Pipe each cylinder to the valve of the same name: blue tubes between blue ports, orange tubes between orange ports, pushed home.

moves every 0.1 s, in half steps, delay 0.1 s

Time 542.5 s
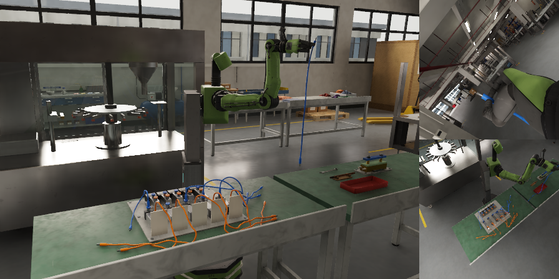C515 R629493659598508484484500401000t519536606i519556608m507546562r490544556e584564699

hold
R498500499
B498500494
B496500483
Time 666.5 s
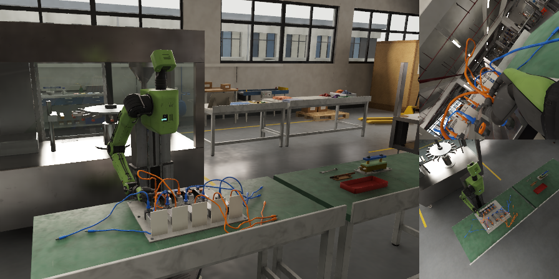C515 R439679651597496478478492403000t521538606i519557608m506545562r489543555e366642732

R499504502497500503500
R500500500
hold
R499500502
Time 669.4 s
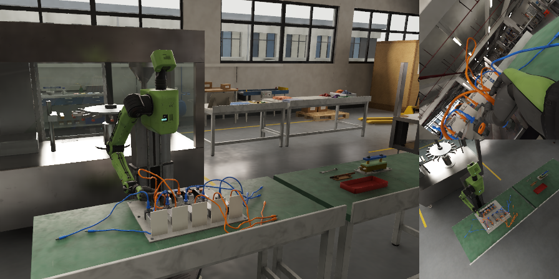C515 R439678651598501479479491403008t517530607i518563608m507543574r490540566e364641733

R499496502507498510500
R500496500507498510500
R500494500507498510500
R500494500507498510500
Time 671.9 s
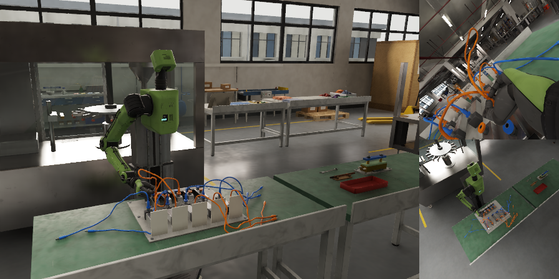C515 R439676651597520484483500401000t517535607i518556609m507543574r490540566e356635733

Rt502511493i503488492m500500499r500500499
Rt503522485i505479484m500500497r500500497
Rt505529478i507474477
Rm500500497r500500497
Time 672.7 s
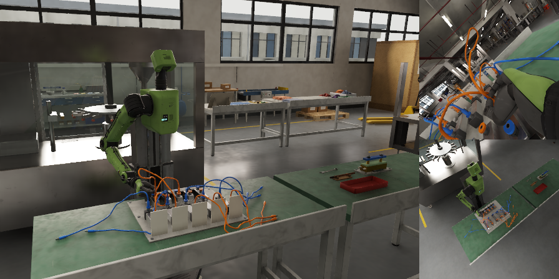C515 R439676650597520484483500401000t517538606i519554607m507544568r490540561e356635733

Rt501504497i501498497r500500504
Rt500494502i499509500m500500502r500500506
Rt500492502i498510500m499500505
Rt499491503i498509501
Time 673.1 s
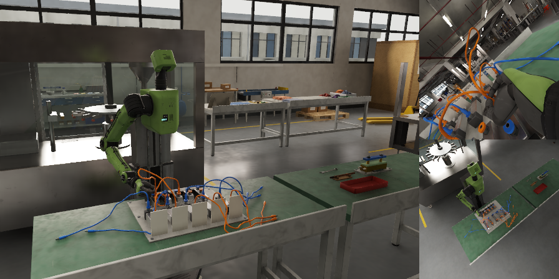C515 R439676651596521484483500401000t518536606i519559607m507543570r490540565e356635733

R500498500t500496500i499504501m500500502
Rt500500498i500500501m500500501
Ri500499500
R503500499
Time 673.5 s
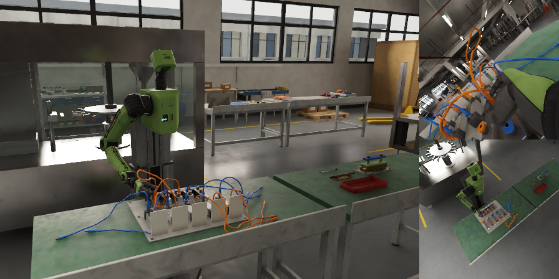C515 R439676651596521484484500401009t518530607i518565608m506543573r490540566e356635733

hold
Rt500500501i500499500
hold
hold
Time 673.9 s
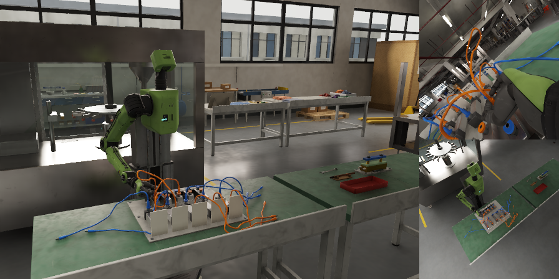C515 R439676651596521484483500401008t518531606i518564608m506543574r490540566e356636733

hold
Rt500505500i501495500
hold
Ri501495500
Ri500495500
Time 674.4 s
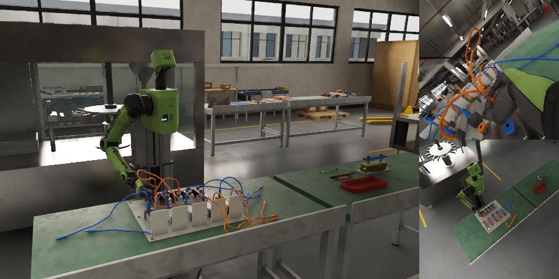C515 R439676651596521484483500401002t518534607i519559608m506543574r490540566e356636733

Rt500501500i500495500
Rt500502499i500500499
R502500501500500500500t500499499i500499499
Rt501511493i502487492m500500499r500500498
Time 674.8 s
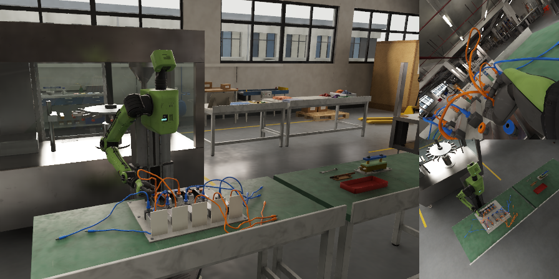C515 R439676650596521483483500401000t518536606i518557608m506543574r490540566e356636733

Rt503520486i505478485m500500497r500500497
Rt502518489i503482488
Rt502515492i501486492m500500497r500500497
Rt502517490i503484490m500500497r500500497
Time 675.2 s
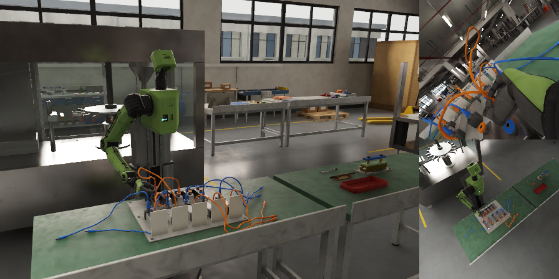C515 R439676651596521483483500401000t518537606i519553607m506543571r490540563e356636733

Rt502513493i503487493m500500497
Rt502514492i503487492m500500497r500500497
Rm500500497
Rm500500497r500501497
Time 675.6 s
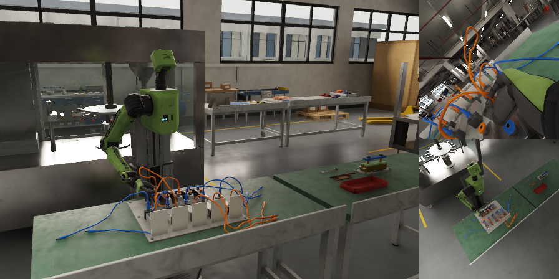C515 R439676650596521483483500401000t518536606i519553607m506543567r490540560e356636733

hold
Rm500501497r500501498
hold
hold
R500506500500500500500m500501499r500501499
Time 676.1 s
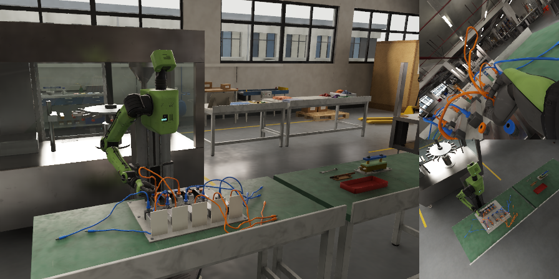C515 R439676650596521483483500401000t518536606i519553607m506544563r490542557e356636733

R500510500500502500500
R498514499t502517489i504484489r500501499
R498518499t503521487i505481487
R496518500502502501500t503523484i505479484
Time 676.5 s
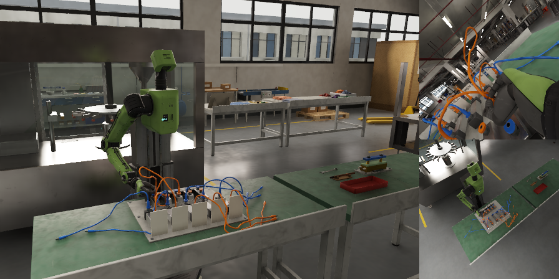C515 R439676650596520482482499402000t518537606i519553607m506545562r490543556e358636733

R496518500t504526481i506477481
Rt504528479i506475479
Ri506475478
hold
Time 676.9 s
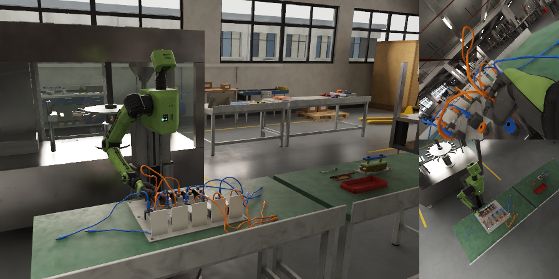C515 R440677650596520482482499402000t518537606i519553607m506545562r490543556e358637734

hold
hold
R491520500
R489524500
R489526500
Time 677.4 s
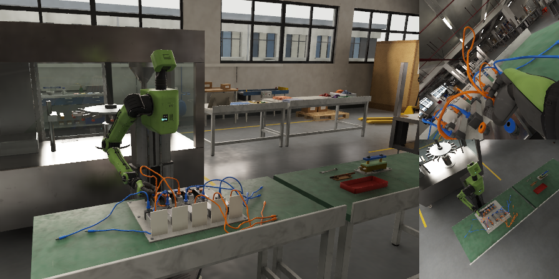C515 R440677650596520482482499402000t518537606i519553607m506545562r490543556e358637734

R489528500
hold
hold
hold
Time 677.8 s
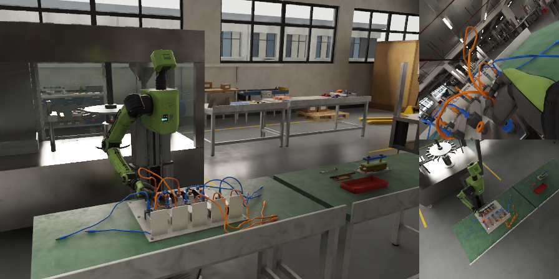C515 R439678650596519482482499402000t518537606i519553607m506545562r490543556e358637733

R491522500503500503500
hold
hold
hold
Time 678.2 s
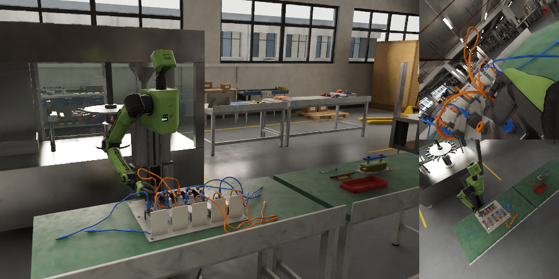C515 R439678650596520482482499402000t518537606i519553607m506545562r490543556e358637733

hold
hold
hold
R492514499507500499500
R494506499509500495500
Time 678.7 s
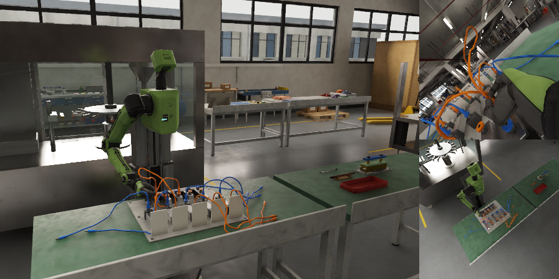C515 R439678650596520482482499402000t518537606i519553607m506545562r490543556e358637733

R496502498506500496500t504528478i506474477
R498498499
R498496499
R498496499
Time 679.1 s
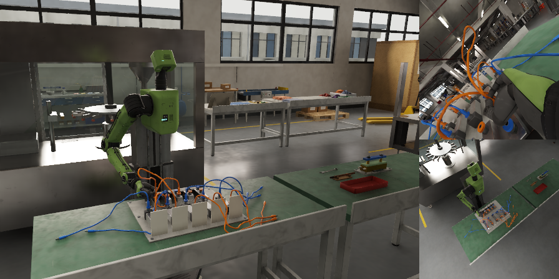C515 R439677650597519482481503402000t518538606i519553608m506545562r490543556e357636734

R500496500
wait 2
Rt504526480i506475479
Rt505528477i507473476
Rt504527479i506474478
R500496500t504524483i506477482
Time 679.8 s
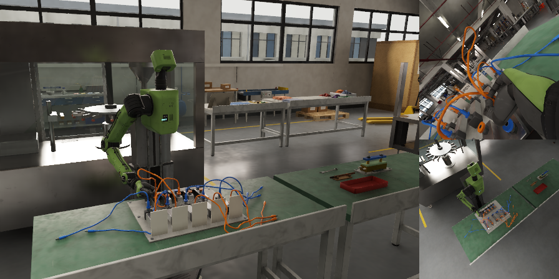C515 R439677650597518482481503402000t518538606i519553608m506545562r490543556e357636734

Rt504525481i506476480
Rt503522485i505478484m500500499r500501499
Rt502518488i504482487
Rt502516490i503484489
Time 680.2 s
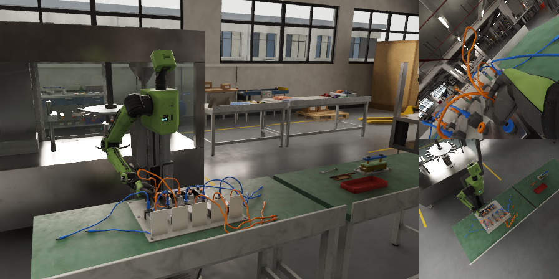C515 R439677650597518483482503402000t517537607i519553608m506545562r490544555e357636733

Rt501508495i501495495m500499505r500498504
Rt500496500i499507499m500498510r500498507
Rt500492500i498512499m500499508r500497509
Rt501491500i498512500r500498507
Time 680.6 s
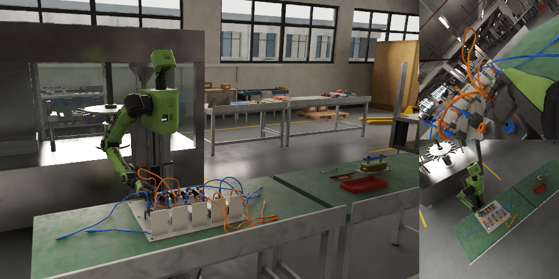C515 R439676650597518483482503402002t517534606i518559607m506543570r490541561e357636733

Ri499507500m500500502r500499505
Rt500498500i500502500m500500502r500500502
Ri500499500m500500504
R493498501501496498500t500501500m500500503
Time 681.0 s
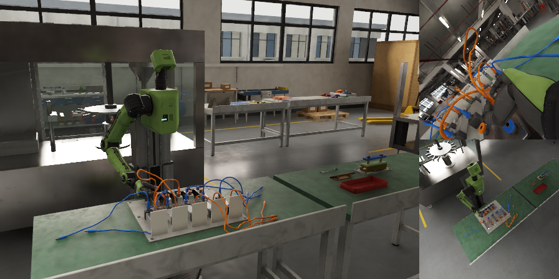C515 R439677650597518483482503402011t517528606i518566607m506543573r490540566e357636733

R481490503502488496500
R471480502501480494500
R468470503500474491500
R472462503496470489500
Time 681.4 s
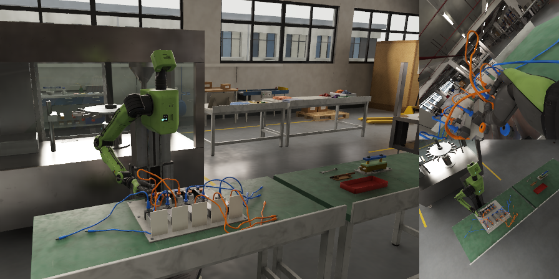C515 R434673651599515493493504400010t517529606i517565607m506543574r490540566e349633728

R479456504492468488500
R483456503490468487500
R488454501491470485500
R491456500492472483500
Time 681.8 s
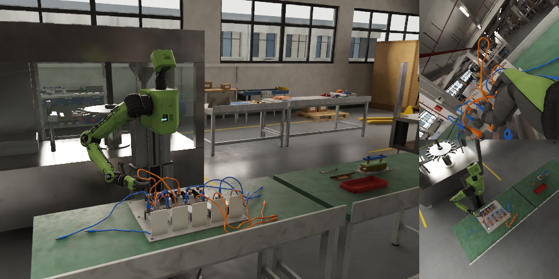C515 R430664653598506516516498401010t517529606i517565607m506543574r490540566e336624713

R493458501492476483500
R496464500495482487500
R497472501495488491500
R497484501498492495500
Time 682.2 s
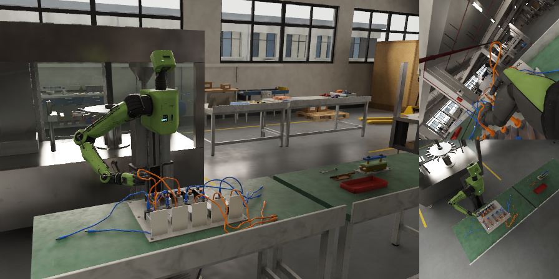C515 R428654654594497533533490406010t517529606i517565607m506543574r490540566e332619701

R500494500499496497500
R500498500
hold
hold
R504490506493496501500t500501499i500498499
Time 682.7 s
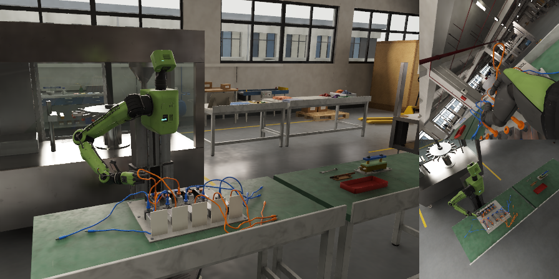C515 R428653654594496535534489407010t517529606i517565607m506543574r490540566e332619700

R508480512487490501500t501506498i501494498m500500498r500500498
R510470517478486499500t500503499i500497499m500500499r500500499
R513462521472482499500t501507498i501494498m500500497r500500498
R514458522470480500500t500497501i500503501m500500501r500500501
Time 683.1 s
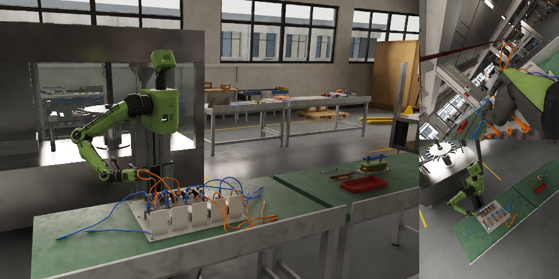C515 R429648657591501542541478412004t518533605i518561606m506543573r490540565e329615694

R514458524470480498500
R513458525471480496500i499504502r500500502
R514456528472480494500
R514456528473480492500
